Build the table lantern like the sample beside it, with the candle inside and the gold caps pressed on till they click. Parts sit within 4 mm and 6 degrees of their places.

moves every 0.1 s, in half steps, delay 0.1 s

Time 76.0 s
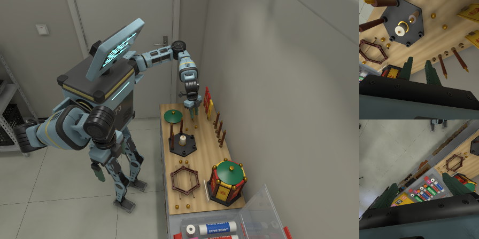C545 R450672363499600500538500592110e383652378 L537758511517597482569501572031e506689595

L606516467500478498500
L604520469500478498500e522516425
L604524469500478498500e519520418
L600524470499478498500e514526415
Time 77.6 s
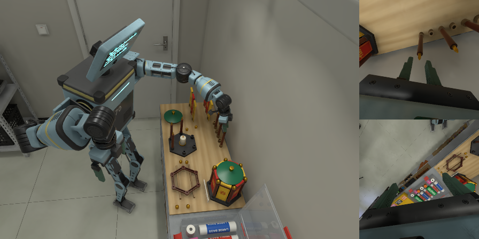C545 R449672363499600500538500592110e383652378 L584771497523597490539500592031e514704552

L500552500
L500546500
L500532500
L500518500
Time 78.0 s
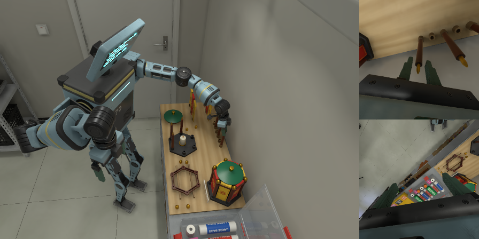C545 R450672363499600500538500592110e383652378 L584780497523597490539501592031e513709551

L500508500
hold
hold
L500500500500500500469
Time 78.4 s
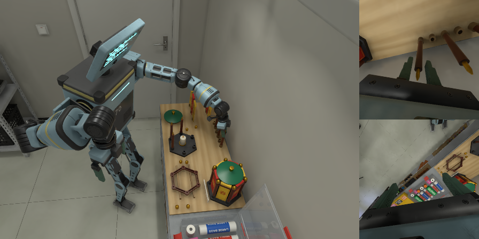C545 R449672363499600500538500592110e383652378 L584783497523597490539500592031e513710550

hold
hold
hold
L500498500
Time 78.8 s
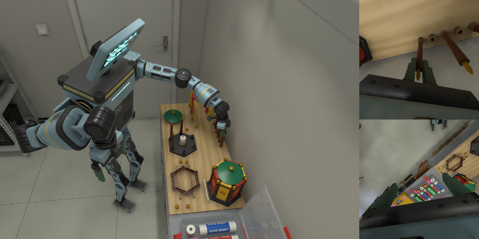C545 R450672363499600500538500592110e383652378 L584783497523597490539500592016e513710550

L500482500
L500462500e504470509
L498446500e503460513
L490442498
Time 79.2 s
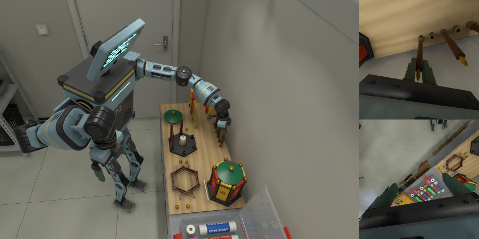C545 R450672363499600500538500592110e383652378 L584777497523597490539501592016e514707551

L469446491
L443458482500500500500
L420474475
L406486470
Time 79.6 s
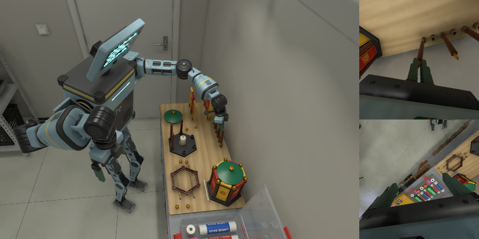C545 R450672363499600500538500592110e383652378 L576767494524597490539500592007e514699557

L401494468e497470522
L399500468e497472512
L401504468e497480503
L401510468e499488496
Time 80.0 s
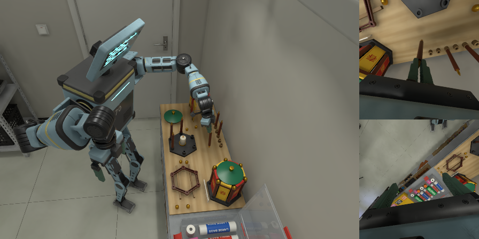C545 R449672363499600500538500592110e383652378 L554766487524597490539500592007e514692563

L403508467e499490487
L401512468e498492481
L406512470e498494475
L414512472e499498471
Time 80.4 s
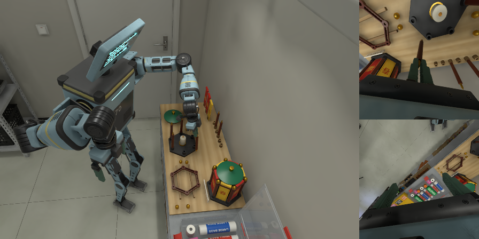C545 R449672363499600500538500592110e383652378 L533768481524597490539500592007e514690560

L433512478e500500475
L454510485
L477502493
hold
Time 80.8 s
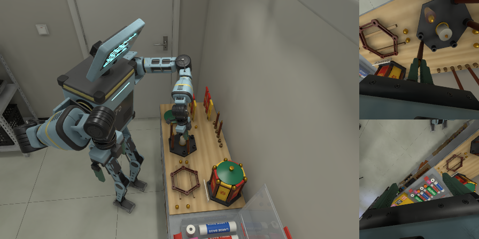C545 R450672363499600500538500592110e383652378 L520770477524597490539500592007e513690555

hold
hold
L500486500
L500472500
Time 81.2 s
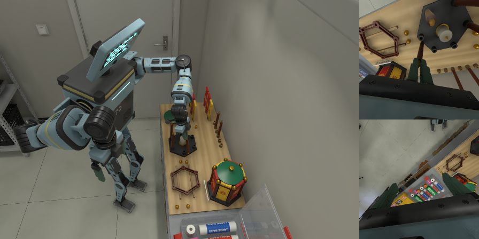C545 R450672363499600500538500592110e383652378 L520770477523597490539500592007e513690555

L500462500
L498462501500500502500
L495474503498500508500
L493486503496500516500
